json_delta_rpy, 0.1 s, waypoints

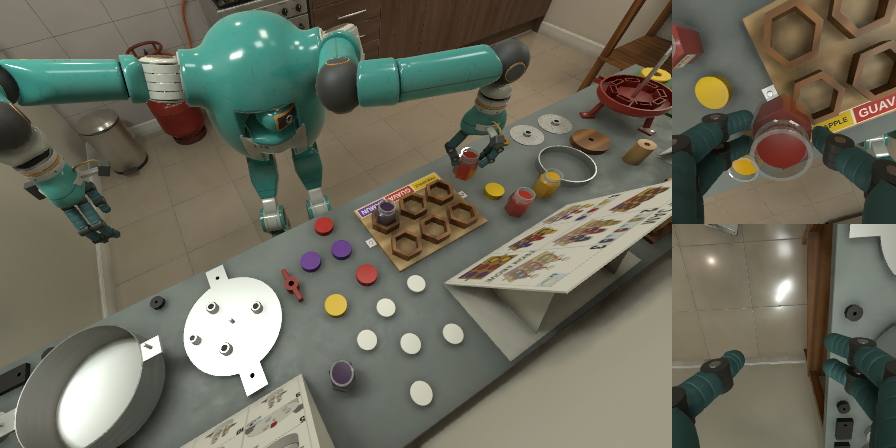R 454 -358 984, -1 -1 -100, 96 28 -1, 64, tips 0 -41 146, 12 40 147, -12 40 147. L 449 457 935, -1 1 -100, -19 -98 0, 44, tips 0 29 145, 12 -32 146, -12 -32 146. Base. Camera 922 56 1464, -57 8 -82, 22 97 -6

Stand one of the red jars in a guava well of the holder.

{"right": {"position": {"x": -0.9, "y": -0.1, "z": -0.8}, "rotation": {"roll": 0.2, "pitch": 0.1, "yaw": 0.4}, "thumb": {"thumb_x": 0.0, "thumb_y": -0.5, "thumb_z": 0.0}, "index": {"index_x": 0.0, "index_y": -0.1, "index_z": 0.5}, "middle": {"middle_x": 0.0, "middle_y": -0.1, "middle_z": 0.5}}, "left": {"position": {"x": 11.9, "y": -84.6, "z": -20.0}, "rotation": {"roll": -0.6, "pitch": -0.6, "yaw": 2.5}, "grip": 0.24, "thumb": {"thumb_x": 0.0, "thumb_y": -23.0, "thumb_z": -8.0}, "index": {"index_x": 0.0, "index_y": 18.9, "index_z": -4.6}, "middle": {"middle_x": 0.0, "middle_y": 20.4, "middle_z": -5.0}}}
